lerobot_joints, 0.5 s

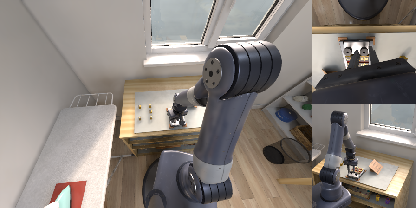R joints -24 33 114 1 33 167, 363 135 65, 0 1 -100, -59 81 0, 30. Torso joints 509. Base. Head 15 55. Camera 11 173 724, 55 15 -82, 26 -97 0
{"j1.pos": -23.8, "j2.pos": 32.8, "j3.pos": 114.0, "j4.pos": 0.6, "j5.pos": 33.1, "j6.pos": 166.9, "grip.pos": 27, "t1.pos": 509.0, "forward.pos": 0.0, "left.pos": 0.0, "turn_left.pos": 0.0, "pan.pos": 14.9, "tilt.pos": 54.9}

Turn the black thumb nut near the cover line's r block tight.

{"j1.pos": -23.8, "j2.pos": 32.5, "j3.pos": 113.8, "j4.pos": 0.4, "j5.pos": 33.7, "j6.pos": 137.1, "grip.pos": 27, "t1.pos": 509.1, "forward.pos": 0.0, "left.pos": 0.1, "turn_left.pos": 0.0, "pan.pos": 14.9, "tilt.pos": 54.9}
